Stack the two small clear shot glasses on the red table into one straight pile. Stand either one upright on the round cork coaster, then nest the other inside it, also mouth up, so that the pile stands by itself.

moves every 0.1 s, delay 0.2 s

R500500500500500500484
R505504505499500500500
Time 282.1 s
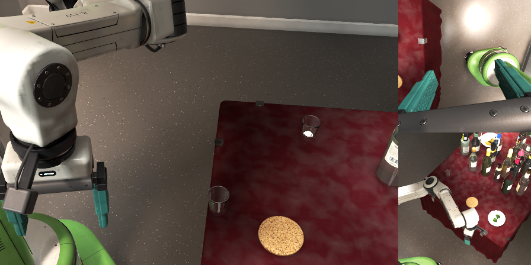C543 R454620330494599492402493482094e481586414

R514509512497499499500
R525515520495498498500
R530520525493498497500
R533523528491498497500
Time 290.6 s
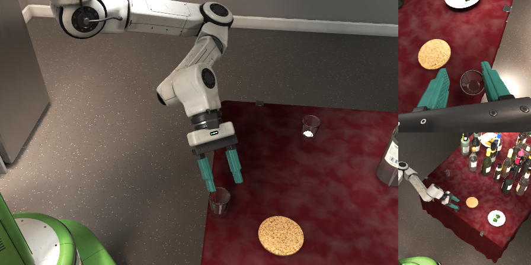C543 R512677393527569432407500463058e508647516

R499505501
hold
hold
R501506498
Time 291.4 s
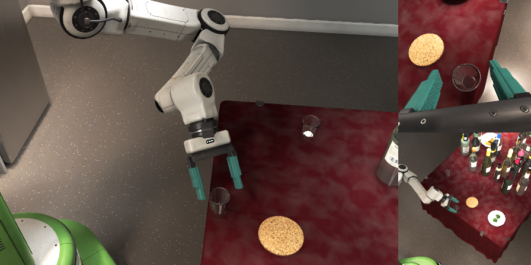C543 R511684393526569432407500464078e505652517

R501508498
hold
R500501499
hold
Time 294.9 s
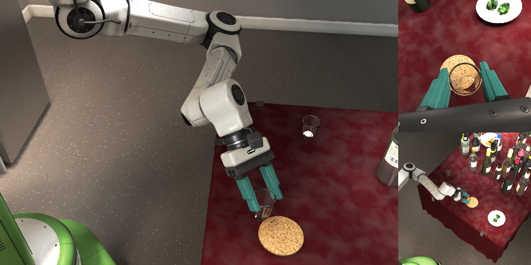C543 R537677380540569440416500445048e513646500

R510514495
R504509499
R501503500
hold
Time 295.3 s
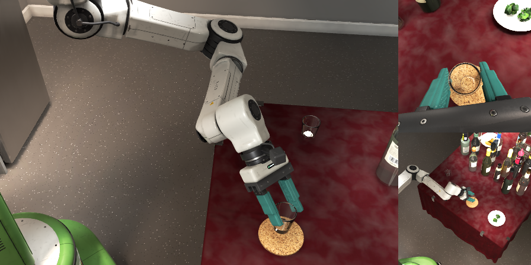C543 R546682376544569442420500440048e513648495

hold
R500504499
R500508499
R500509499
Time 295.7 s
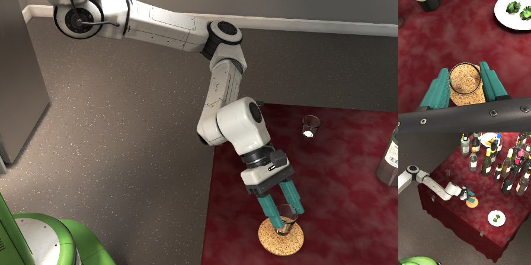C543 R546683376544569442420500440048e513649495

R500507500
R500506500
R500504500
hold
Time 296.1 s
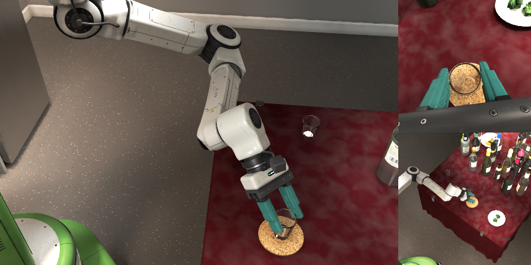C543 R546687375544569442420500440048e512651494

hold
R500500500500500500530
hold
hold
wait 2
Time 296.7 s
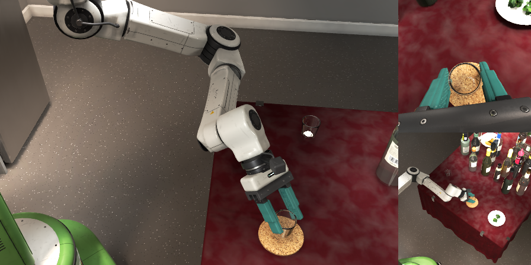C543 R546688375544569442420500440049e512652494

hold
hold
hold
hold
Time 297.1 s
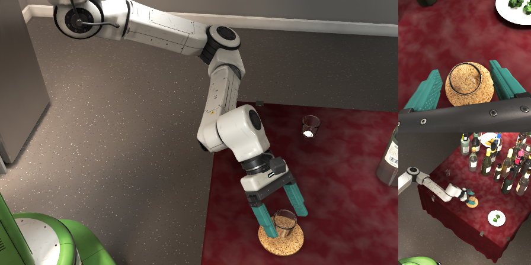C543 R546688375544569442420500440078e512652494

hold
R498487504
R497474509e504484511
R500469522500498500500e503480520
R505471534500495500500e499484531
R510480544500494500500e494490537
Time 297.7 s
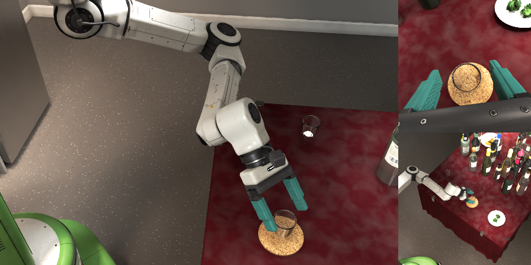C543 R546682377544569442420500440078e513649496

R514489548500493499500e490495540
R517495551500492499500
R517498551499492500500
R517500551499492500500
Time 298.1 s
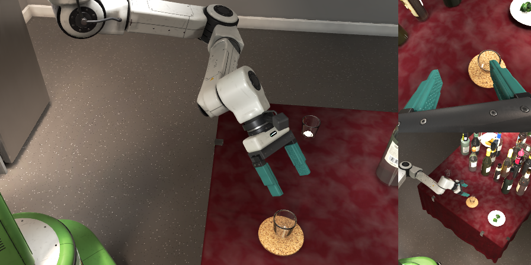C543 R550674395549568445425500433078e511644511

R517500551500492499500e480502536
R517500551500491499500e480498534
R518500551500491500500
R517500552500492500500
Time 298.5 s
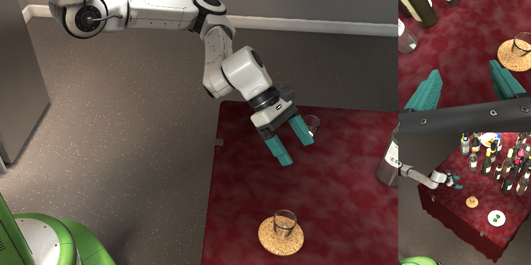C543 R557673417556567451434500425078e503646527

R517500551500492500500
R517502548500492499500
R518505543500493499500e481500520
R518509534500495500500
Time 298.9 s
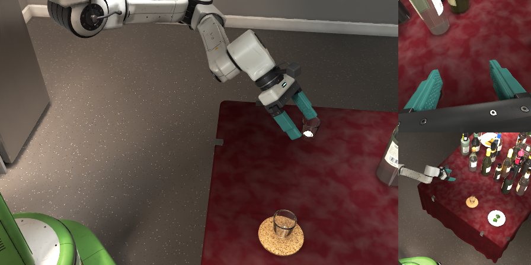C543 R565673439562567458444500417078e493646540

R517512525500497500500
R514514513500498500500
R510513505
R506508500
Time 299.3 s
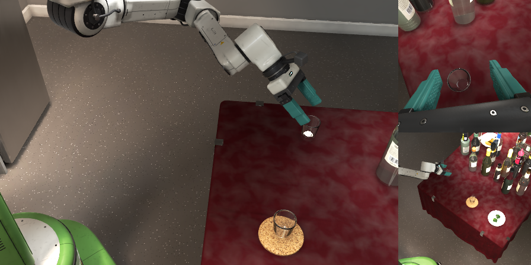C543 R572677454565566463450500413078e487647546

hold
hold
hold
hold
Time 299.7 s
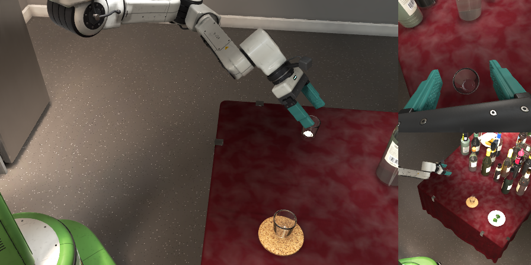C543 R575680455565566463451500413078e487649546

R501510500
R503520500
R504520500
R503514499500500500492e499508497
R501508499e499504499
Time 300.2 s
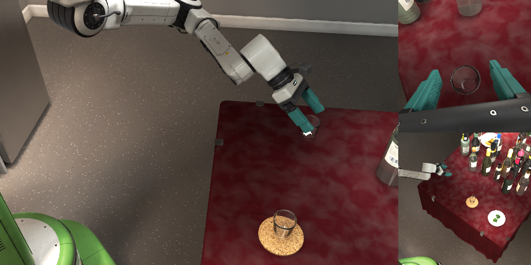C543 R576686455565566463451500413078e486652545

R500504500e499502500
Re499500501
R500500500499500500492
hold
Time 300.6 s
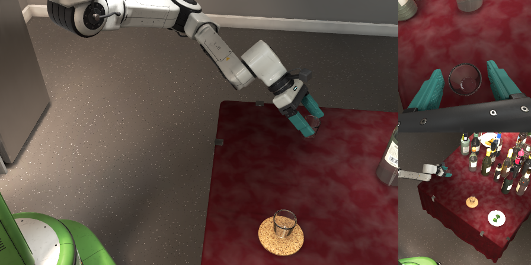C543 R577689455565566464451500413070e486654544

R500499500500500500492
hold
R500499500500500500492
hold
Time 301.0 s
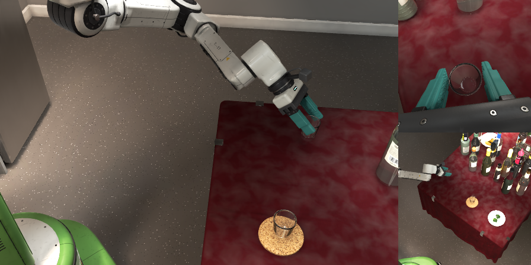C543 R577689455565566463451500413055e486654544

R500500500500500500492
R500498500
R499489499500500500492
R499477498
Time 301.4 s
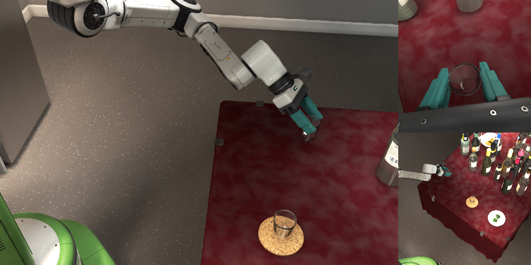C543 R577689455565566463451500413048e486654544

R497464492500502500500e510474504
R494457485500505500500e514468501
R489459472500506500500e517470495
R486467461500507500500e520477487
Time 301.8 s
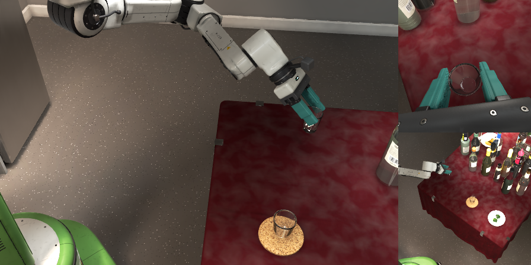C543 R576678453565566462449500414048e488648545

R483478451500508499500e523485479
R480488448500508500500
R479495446500509500500
R480498446500509500500
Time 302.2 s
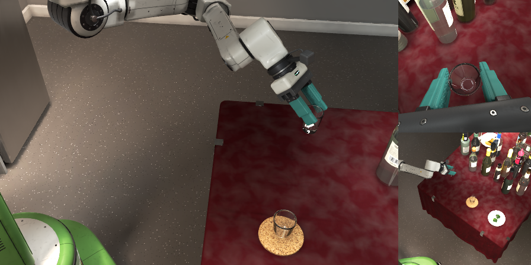C543 R569666435560566455440500420048e496638540

R480500445500509500500
R479500445500509500500e520499464
R479500446500508500500e518499464
R480499447499508500500e516499463
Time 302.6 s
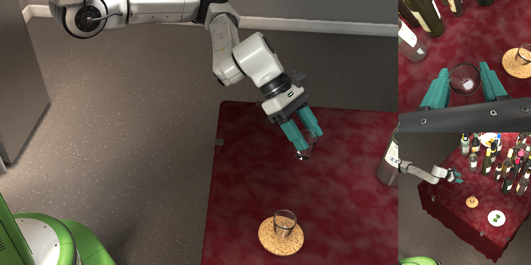C543 R561665412554566448430500428048e505638526

R480499448499507500500e515498460
R481500451500506499500
R484502458500505499500
R487504466500504500500
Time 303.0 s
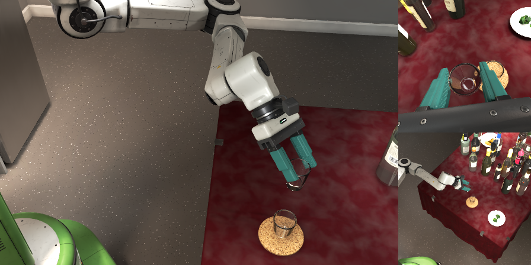C543 R552665389548566442423500437048e513637510

R491507476
R494510484
R497508493
hold
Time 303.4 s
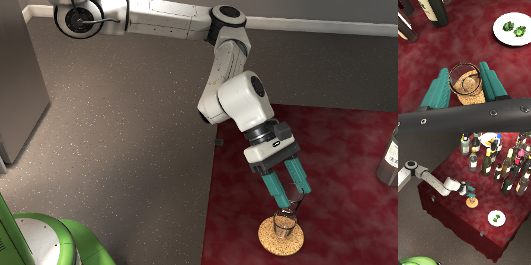C543 R547668376545566440420500440048e516639497

hold
hold
R500507500
R499516500
R499519500
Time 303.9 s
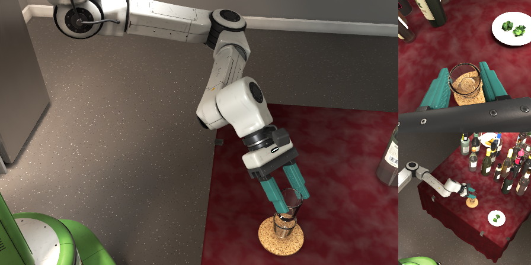C543 R547669375545566440420500440048e515641495

R500517501e497510501
R500515501e498507501
R500512500
R500509500
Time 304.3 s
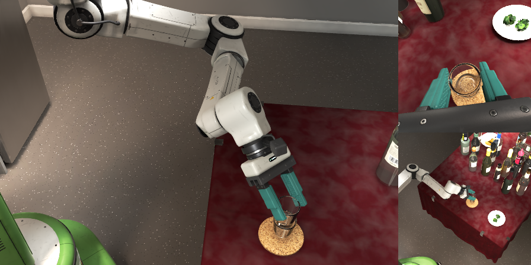C543 R546676375545566440420500440048e514646495

R500506500
R500503500
hold
hold
